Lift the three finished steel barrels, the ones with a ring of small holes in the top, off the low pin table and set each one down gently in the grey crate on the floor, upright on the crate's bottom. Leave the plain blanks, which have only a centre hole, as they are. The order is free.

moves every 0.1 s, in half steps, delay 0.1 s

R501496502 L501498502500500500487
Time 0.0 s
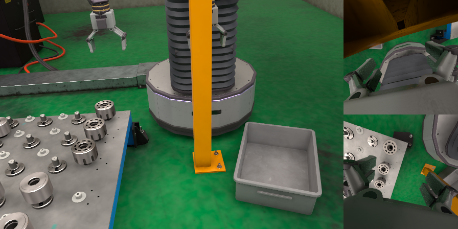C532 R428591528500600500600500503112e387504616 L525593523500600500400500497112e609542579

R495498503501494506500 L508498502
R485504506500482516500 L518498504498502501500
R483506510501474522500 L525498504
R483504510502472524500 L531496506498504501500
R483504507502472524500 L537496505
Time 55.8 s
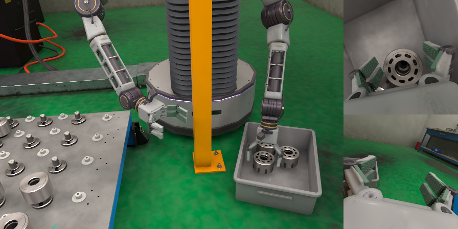C532 R491638457572512432431500427112e412556552 L579706480487594468407500538106e604579566

L502486503
L504472503
L502452503
L498436501
L499424503
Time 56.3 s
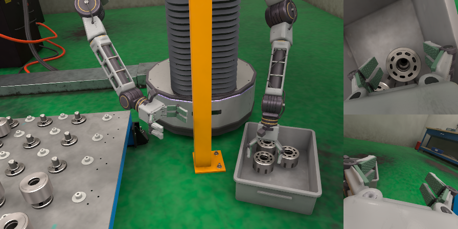C532 R491638457572512432431500427112e412556552 L580700480487594468407500538106e611579570

L498416501
L500410500
L500406500
L500410500
L500418500
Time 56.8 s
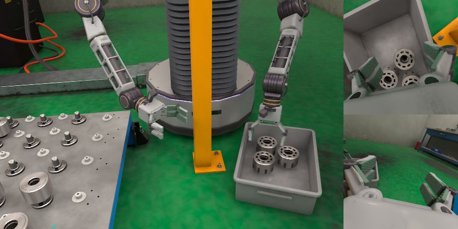C532 R491638457572512432431500427112e412556552 L580677481487594468407500538106e627576579

L500434500
L498454501
L498474501
hold
L500496500
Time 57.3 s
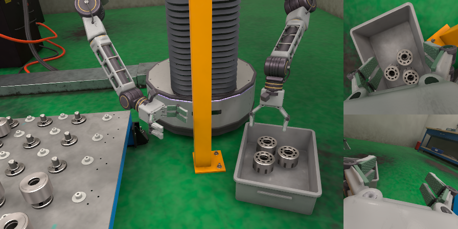C532 R491638457572512432431500427112e412556552 L580662481487594468407500538106e633573582

hold
hold
hold
hold
hold
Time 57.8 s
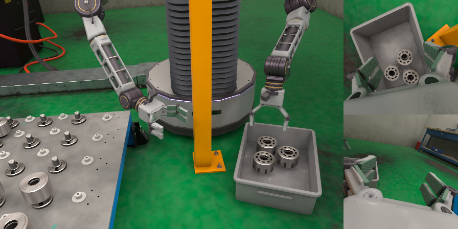C532 R491638457572512432431500427112e412556552 L580662480487594468407500538106e633573582

hold
hold
hold
hold
hold
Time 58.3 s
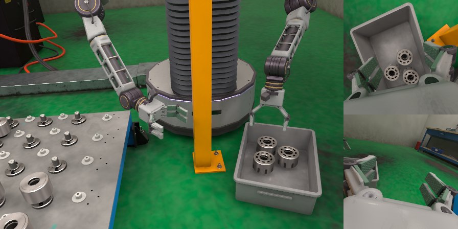C532 R491638457572512432431500427112e412556552 L580662480487594468407500538106e633573582

done
